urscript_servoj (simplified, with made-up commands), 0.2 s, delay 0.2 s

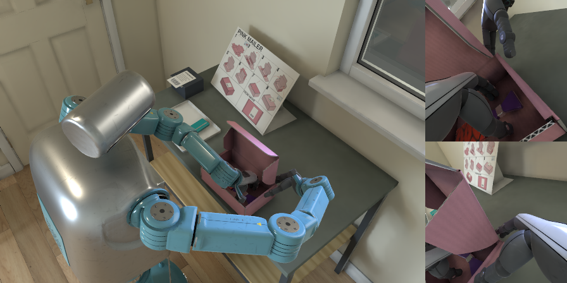R joints 87 43 -102 66 140 -57 -5, 531 -187 80, -56 55 -62, 82 46 -35, 89, tips 15 -5 124, 21 98 126, 4 99 125. L joints 71 -11 -92 76 26 -90 95, 472 -125 21, 0 0 -100, -99 -11 0, 62, tips 15 -8 125, 21 -85 125, 4 -85 125. Torso joints 279. Base. Camera -104 -682 1173, 41 54 -74, 79 -61 0
right: servoj([1.5245, 0.7591, -1.7723, 1.1480, 2.4445, -0.9919, -0.0897])
right: rq_move(18)
right: set_thumb([0.015, -0.005, 0.124])
right: set_index([0.021, 0.098, 0.126])
right: set_middle([0.004, 0.099, 0.125])
left: servoj([1.2466, -0.1932, -1.6035, 1.3248, 0.4607, -1.5789, 1.6662])
left: rq_move(91)
left: set_thumb([0.015, -0.008, 0.125])
left: set_index([0.021, -0.085, 0.125])
left: set_middle([0.004, -0.085, 0.125])
set_torso([0.279])
set_base([0.000, 0.000, 0.0000])

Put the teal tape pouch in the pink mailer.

right: set_thumb([0.015, -0.005, 0.125])
right: set_index([0.021, 0.101, 0.125])
right: set_middle([0.004, 0.100, 0.125])
left: servoj([1.2658, -0.1873, -1.5801, 1.3715, 0.4744, -1.6254, 1.6635])
left: set_index([0.021, -0.085, 0.126])
set_base([0.000, 0.000, 0.0001])
